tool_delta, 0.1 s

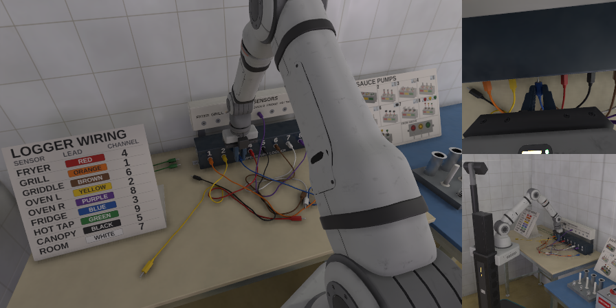R 5 518 697, -3 99 11, 96 0 27, 14. Base. Camera 568, -3 58 81, 100 5 0

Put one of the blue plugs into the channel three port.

R507500500500500501486 B500500500
